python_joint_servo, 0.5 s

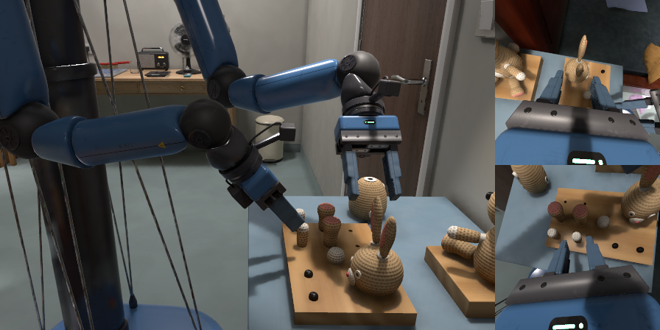R joints -19 0 102 22 -70 145, 503 12 867, 38 50 -78, 79 -61 0, 33. L joints -6 19 88 33 -77 131, 634 40 936, 39 -58 -71, -83 -56 -1, 52. Torso joints 705. Base. Camera 794 -542 1188, -53 78 -34, 83 56 0
right.servo_j([-0.330, 0.006, 1.786, 0.384, -1.221, 2.527])
right.gripper.move(0.033)
left.servo_j([-0.099, 0.332, 1.537, 0.582, -1.348, 2.278])
left.gripper.move(0.052)
torso.move(0.705)
base.move(0.000, 0.000, 0.000)

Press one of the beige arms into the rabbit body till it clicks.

right.servo_j([-0.330, 0.006, 1.785, 0.384, -1.221, 2.526])
left.servo_j([-0.117, 0.320, 1.641, -0.027, -1.690, 2.282])
left.gripper.move(0.094)
